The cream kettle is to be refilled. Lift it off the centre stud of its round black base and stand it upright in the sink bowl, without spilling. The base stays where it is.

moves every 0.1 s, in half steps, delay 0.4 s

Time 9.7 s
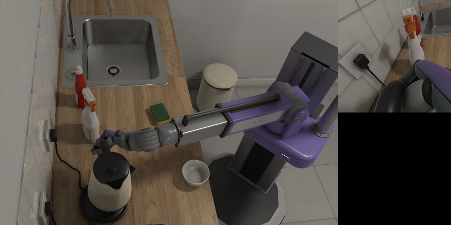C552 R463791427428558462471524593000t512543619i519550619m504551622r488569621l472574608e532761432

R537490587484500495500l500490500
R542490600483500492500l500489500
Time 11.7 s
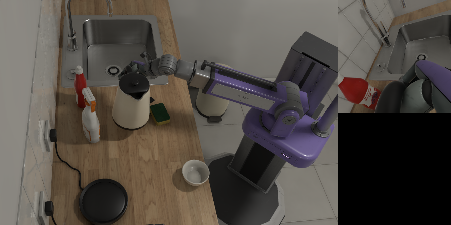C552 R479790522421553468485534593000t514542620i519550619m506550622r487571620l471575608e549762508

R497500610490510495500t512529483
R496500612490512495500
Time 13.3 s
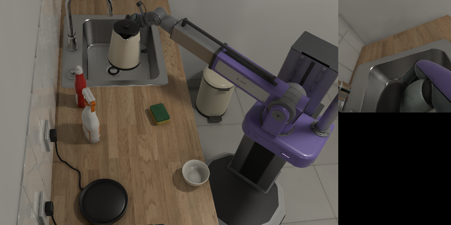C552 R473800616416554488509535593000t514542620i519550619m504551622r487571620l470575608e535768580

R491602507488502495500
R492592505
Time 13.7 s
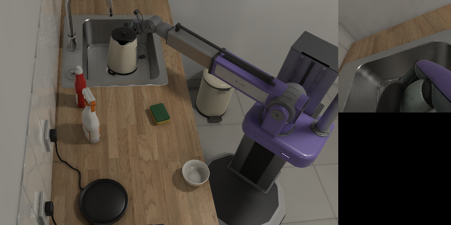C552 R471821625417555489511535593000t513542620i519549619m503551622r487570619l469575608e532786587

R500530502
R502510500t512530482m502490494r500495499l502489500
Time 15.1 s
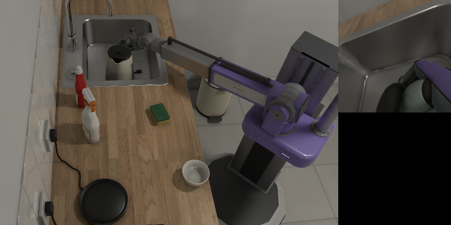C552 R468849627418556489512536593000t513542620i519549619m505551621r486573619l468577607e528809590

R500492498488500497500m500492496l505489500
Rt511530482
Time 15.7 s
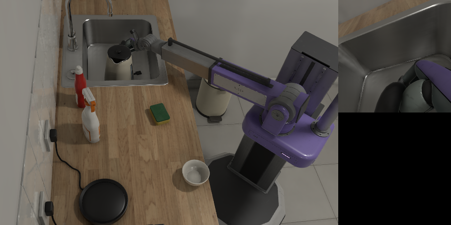C552 R468850627418556490512534593000t514542620i519550619m504550622r486571619l468575607e528810590

R500500500506502501500t503508497i500496499m500498499r500498500l501497500
R502500498504502498500t499499500i499500500m500501500r500501500l499500500
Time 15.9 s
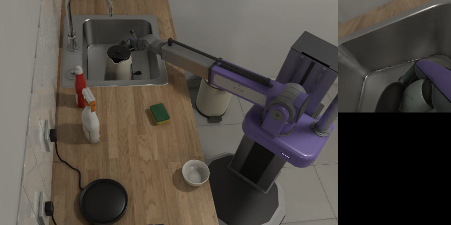C552 R468850627418556490512534593000t514542620i519550619m503550622r486571619l468575607e528810590

R502502498502500498500i497501500m500501500l500501500
R502502500504500498500t500499500i499501500m500501500r500502500l501502500
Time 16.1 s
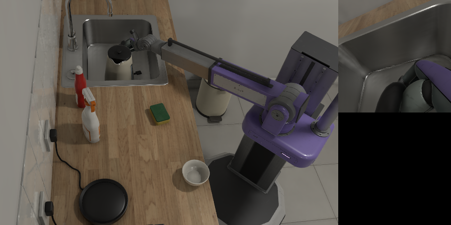C552 R468849627418556490512534593000t514542620i519550619m505550622r487571619l469576607e528810590

R504502500506500499500m500501500l500501500
R504502498506500499500t501498500i499503501m500503500r500503500l500504500
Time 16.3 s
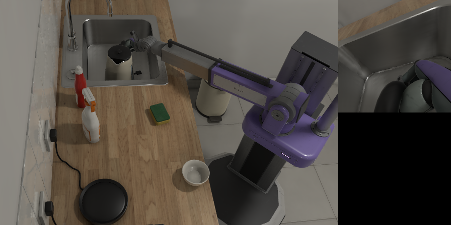C552 R468849627417556493512530595000t514542620i523549619m504550622r486570619l468575607e528812588

Rt501492500i499508502m499511501r500507500l502505499
R502498498502500500500t501486501i500513502m500513500r500510500l502506499
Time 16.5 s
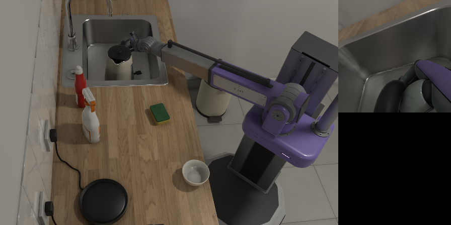C552 R468850627417556494512528595000t513540620i520551620m505552622r486572619l467576607e528812588

R502496498t501485501i501514502m500512500r501511500l503506498
Rt501487501i502514501m500513500r501511500l503507498
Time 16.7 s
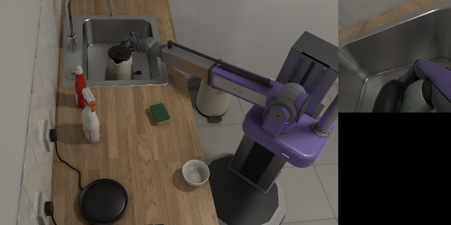C552 R468850628418557495512526596000t513540620i520551620m505552622r486572619l468577607e528813587

R502496498t501489501i502514501m500512501r501510500l502507498
Rt500494501i501509500r500506500
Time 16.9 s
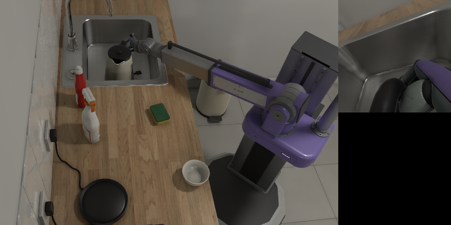C552 R469850628418557496512525596004t514537620i519555621m504556622r486575619l468580607e528813587

Rm500504500r500502500l500501500
Ri500501499r500499500l500499500
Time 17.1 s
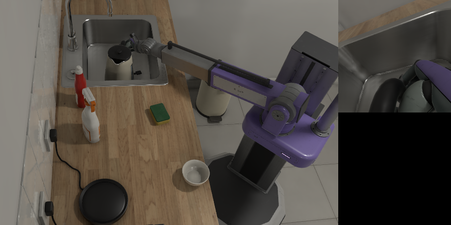C552 R469850628418557496512524596023t514527621i519564623m504565622r487583619l470584606e528813587

Rr500497500l501498501
Rr500497500l501498501
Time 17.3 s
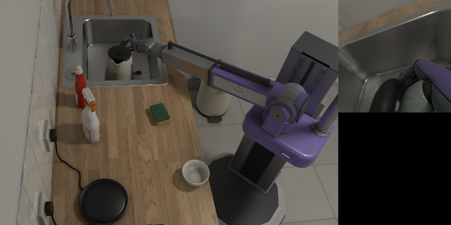C552 R469850628418557496512524596038t515520622i521573624m504574623r487590619l472588605e529813587

R502496496r500497500l500497501
R503496494r500497500
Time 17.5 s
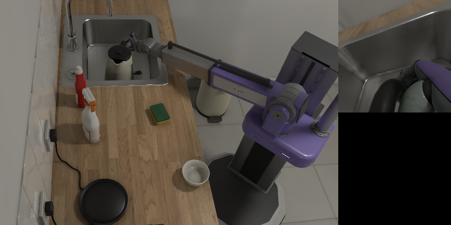C552 R469850628418557496512524596045t515517622i521577624m504577623r487592619l472590604e529813587

Rr500497500l500497501
Rr500497500
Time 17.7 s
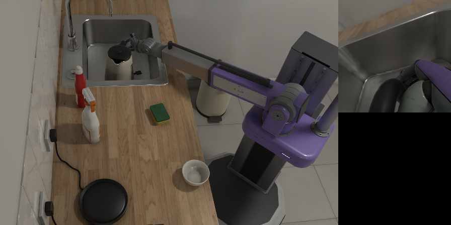C552 R469850628418557496512524596045t515517622i521577623m504578623r487591619l472589604e529813587

Rr500497500l500498501
Rr500497500l500498501
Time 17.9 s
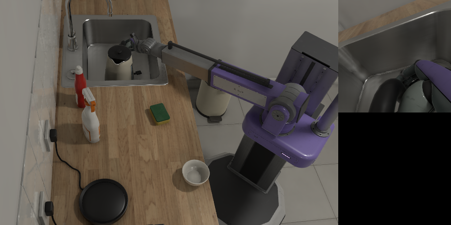C552 R469850628418557496512524596045t515517622i521577623m504578623r487589619l472587605e529813587

R510492499t500495499i500506500m500506500r500504500l500503499
R526480498t500491499i500509500m500509500r500508500l500507498
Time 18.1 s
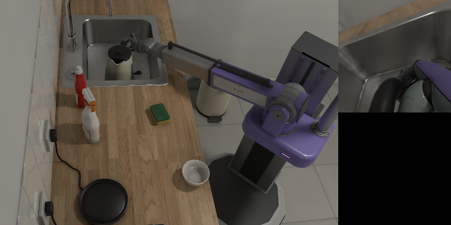C552 R469850627418557496512524596045t515517622i521577623m504578623r487587619l472585605e529813586

R547464496t500489500i500511500m500511500r500510500l500508497
R563450495
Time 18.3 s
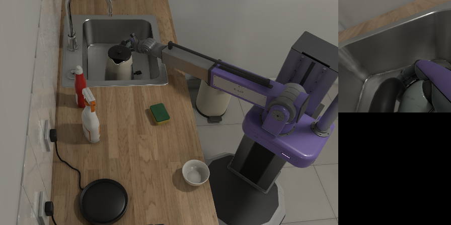C552 R469850627418557496512524596045t515517622i521577623m504578623r488584619l472584606e529813586

R569438496r500502500
R564428498l500499500
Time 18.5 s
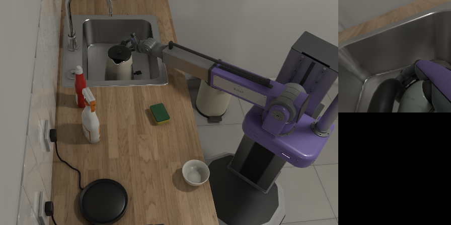C552 R470849627418557496512524596051t515515622i521581623m504581623r487586619l472585606e529813587

R552420498r500498500l500499500
R542414500r500497500
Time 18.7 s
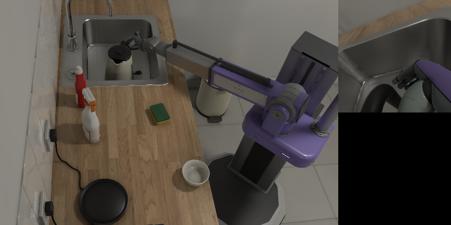C552 R476845627418557496512524596065t515508622i521588623m504588623r487593619l472590604e534810586

R536410499
R532408497
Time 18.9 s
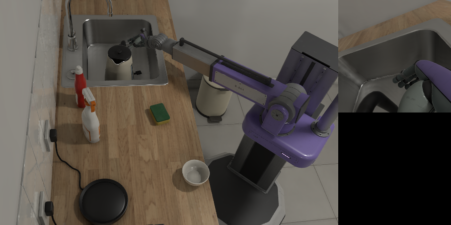C552 R483839627418557496512524596069t515506622i521590623m504590623r487594619l472592603e541804585

R530416499
R526432500
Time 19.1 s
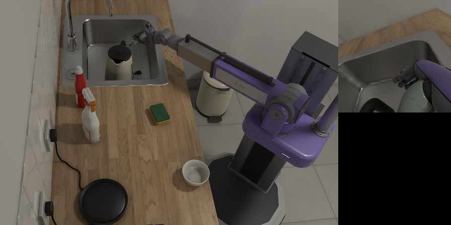C552 R488830627418557496512524596069t515505622i521590623m504590623r487593619l472590603e546797585

R516452499
R506476497
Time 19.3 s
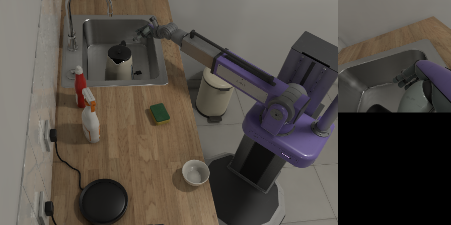C552 R492821627418557496512524596069t515505622i521590623m504590623r488591619l472590603e550789584

hold
hold
